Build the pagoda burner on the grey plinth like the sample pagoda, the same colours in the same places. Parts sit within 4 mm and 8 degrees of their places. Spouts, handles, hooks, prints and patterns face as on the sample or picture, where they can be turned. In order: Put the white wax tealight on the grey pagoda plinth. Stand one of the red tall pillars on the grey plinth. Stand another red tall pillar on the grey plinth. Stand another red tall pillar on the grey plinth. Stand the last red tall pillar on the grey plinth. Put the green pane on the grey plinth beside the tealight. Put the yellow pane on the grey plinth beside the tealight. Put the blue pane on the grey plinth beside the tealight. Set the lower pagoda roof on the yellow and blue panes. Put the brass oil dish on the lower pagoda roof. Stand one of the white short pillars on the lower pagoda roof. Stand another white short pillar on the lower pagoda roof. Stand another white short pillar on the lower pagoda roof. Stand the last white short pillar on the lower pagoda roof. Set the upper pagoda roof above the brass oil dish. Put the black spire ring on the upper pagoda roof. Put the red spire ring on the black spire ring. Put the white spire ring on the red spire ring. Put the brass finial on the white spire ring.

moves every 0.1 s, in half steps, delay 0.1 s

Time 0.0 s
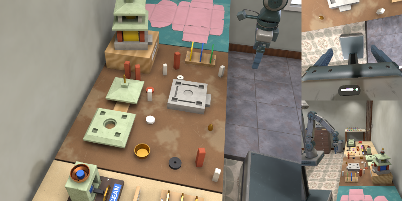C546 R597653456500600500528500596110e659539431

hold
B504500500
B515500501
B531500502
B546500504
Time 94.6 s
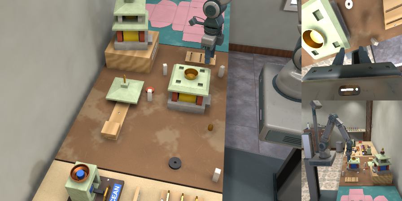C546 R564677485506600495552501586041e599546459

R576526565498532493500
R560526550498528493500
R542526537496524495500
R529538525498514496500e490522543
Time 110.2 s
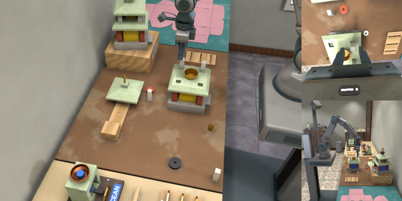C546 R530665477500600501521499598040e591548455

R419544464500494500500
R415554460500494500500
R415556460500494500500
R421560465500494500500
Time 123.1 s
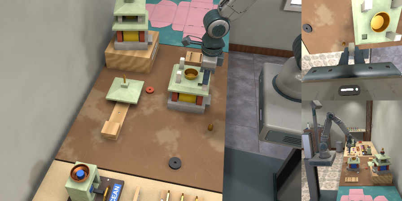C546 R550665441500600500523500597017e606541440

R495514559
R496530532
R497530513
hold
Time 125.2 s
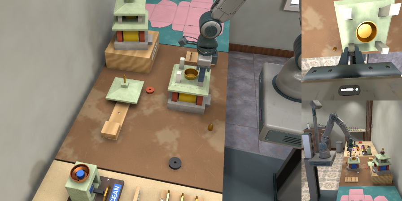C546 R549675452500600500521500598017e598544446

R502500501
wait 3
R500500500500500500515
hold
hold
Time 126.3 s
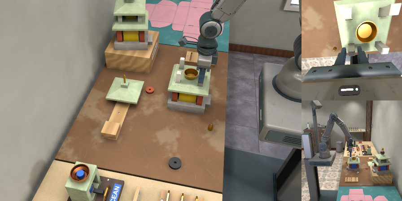C546 R549675452500600500521500598032e598544446

R472460507
R446466512
R419482517
R399498521
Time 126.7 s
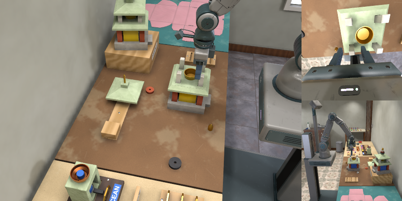C546 R544668453500600500521500598052e600543446

R389502524
R389502524
R392502523
R391502525
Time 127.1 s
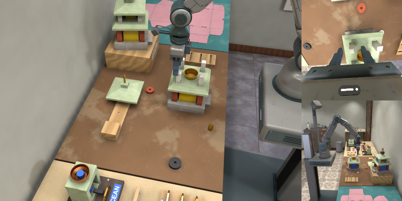C546 R522668458501600500521500598052e586550449

R389502524
R389502524
R390502522
R392502523
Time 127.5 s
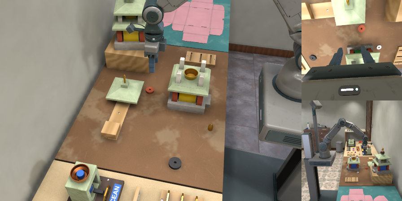C546 R500668463501600500521500598052e572561453

R392504523
R403514522
R422534516
R453544509
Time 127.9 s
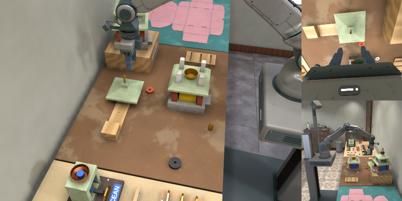C546 R479669468501600500521500598052e558577455

R479540504
R494524501
R500510500
hold
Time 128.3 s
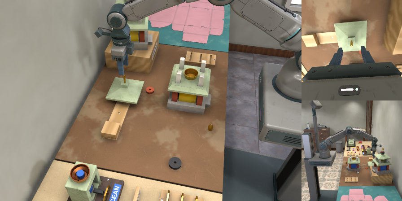C546 R472677470501600500521500598052e552586456

R500500500
hold
R500502500
R500514500
R500528500
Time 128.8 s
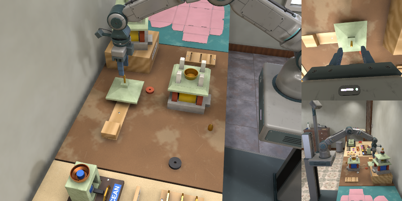C546 R472677470500600500521500598052e552586456

R500548500
R500558500
R500566500
R500562500
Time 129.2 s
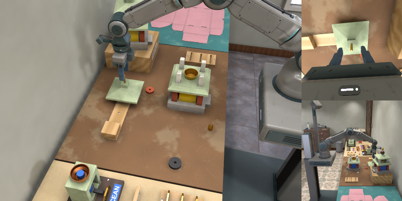C546 R472686470500600500521500598052e550590456

R500554500
R500540500
R500522500
hold
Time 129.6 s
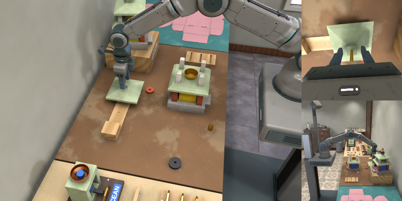C546 R472697469500600500521500598052e547596457

hold
R500498500500502500466
hold
hold
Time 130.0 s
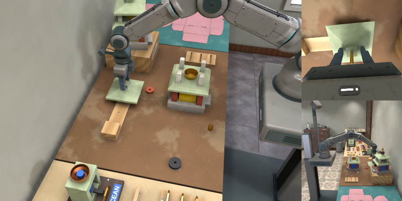C546 R472698469500600500521500598034e547596457

hold
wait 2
R500488500
R500472500
R499438502
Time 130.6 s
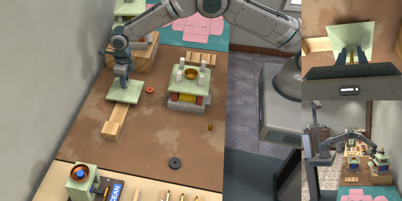C546 R472697469501600500522500598030e547596457

R502410501
R504386501
R513384500
R534388498e546424502
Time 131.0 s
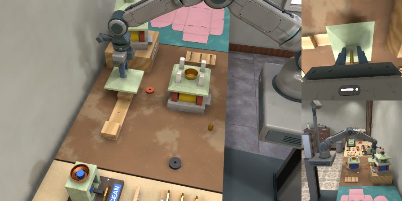C546 R473680470500600500522500598030e551588456

R558404496
R584424496
R601446496
R609460495
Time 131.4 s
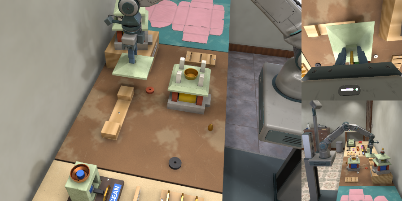C546 R485663469500600500522500598030e562571456

R612464495
R612464495
R613466493
R612466495
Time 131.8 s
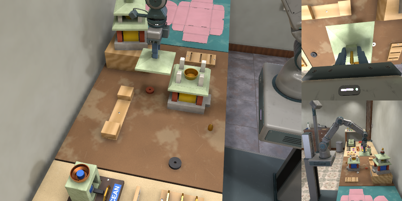C546 R508656467500600500522500598030e580555454

R612466495
R609468495
R604478496
R582506495
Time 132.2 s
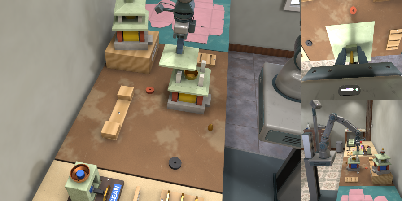C546 R530651466500600500522500598030e599544449

R557532498
R528542499
R510532500
R503514500
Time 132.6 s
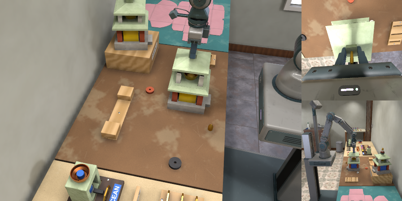C546 R541657465500600500522500598030e606542448

R500502500
R500496500
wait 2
R500498500498500499500
R501502498
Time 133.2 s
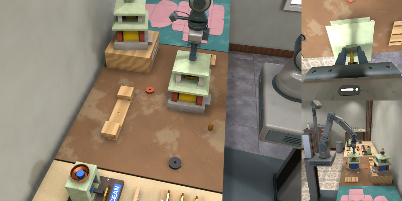C546 R541659465500600500522500598030e604542448

R500506500
R501506498501498498500
R500506500
R500506500500500500500
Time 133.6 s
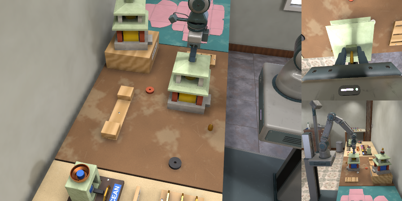C546 R541660465501600500521500598030e603543449

R500504500
R503504500
R503504500
R500506500
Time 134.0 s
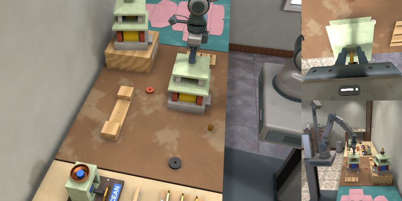C546 R541662465501600500521500598030e601543449

R500504500
hold
hold
hold
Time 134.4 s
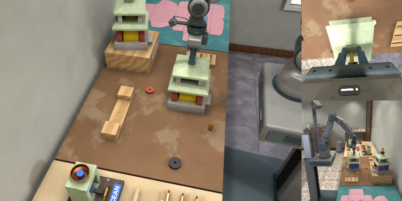C546 R541663465501600500521500598030e601543449

R500502500500500500514
hold
hold
hold
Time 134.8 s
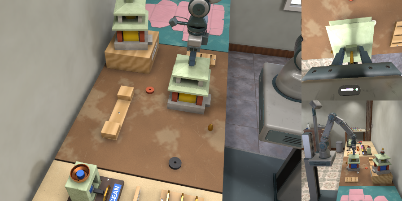C546 R541663465500600500521500598044e601543449

R502498501
R502486501
R500470500
R500440500
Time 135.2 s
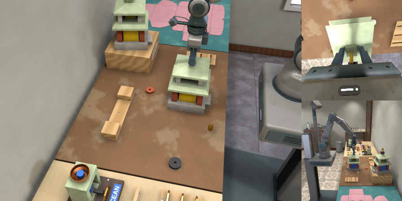C546 R541663465501600500521500598044e601543449

R500416497
R497408485
R494422465498500499524
R486464439
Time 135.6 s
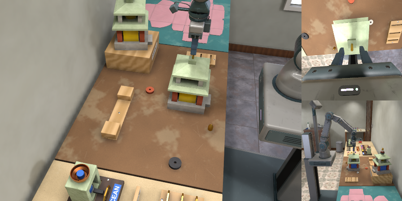C546 R541648464500600500522500598044e610540445

R480508417
R478542403501500498500
R476558399
R476562399
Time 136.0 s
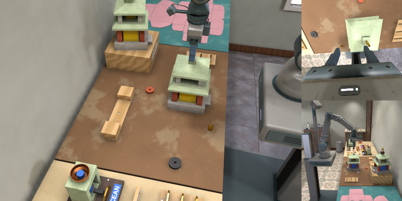C546 R537647449501600500521500598068e609540442

R478564400
R478562400
R478562400
R475562401500500503500
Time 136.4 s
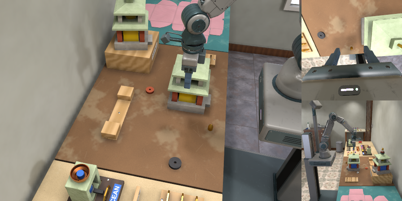C546 R532659429501600500521499598068e597544439

R477562402
R478562400
R478562400
R477564402
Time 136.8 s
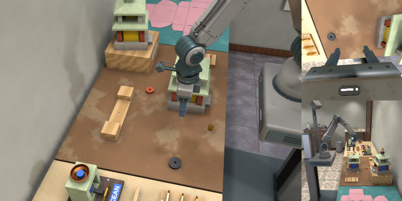C546 R527672409501600501521499598068e584551431

R479568406
R482578418
R484588435
R490594457
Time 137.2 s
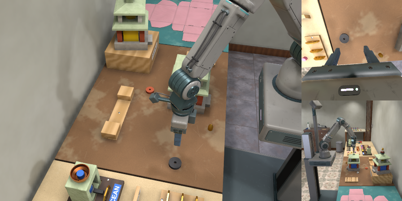C546 R522686390501600501521499598068e571562419

R495592474
R498570489
R498546496
R500520500
